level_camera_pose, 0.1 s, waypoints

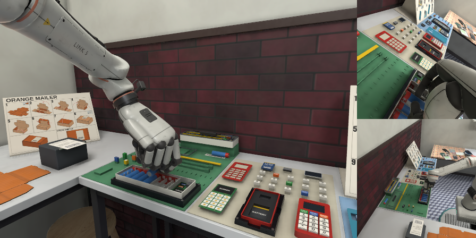R -70 259 573, -9 98 17, 87 16 -46, 3, tips 25 49 155, 25 83 157, 9 64 89, -14 61 79, -31 59 72. Base. Camera 309, -1 20 98, 100 3 0
R483565393491598517587516454003t500500500i500500500m500500500r500500500l500500500 B500500500

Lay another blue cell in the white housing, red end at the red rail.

R483566392492598516585515449000t501507496i501492497m500499501l501500500
